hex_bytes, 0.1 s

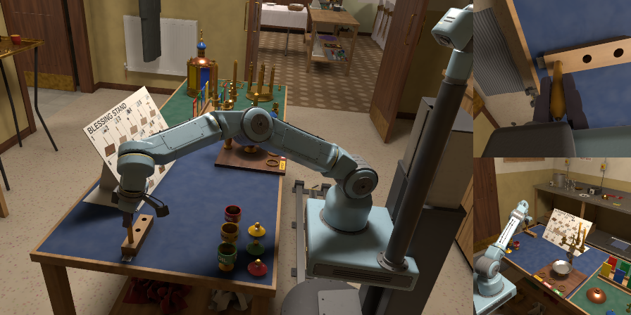R -249 626 765, -20 98 3, 14 0 99, 12. Base. Camera 731, 3 48 88, 100 -6 0

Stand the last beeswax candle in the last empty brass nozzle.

81E805779800800800E55800800800
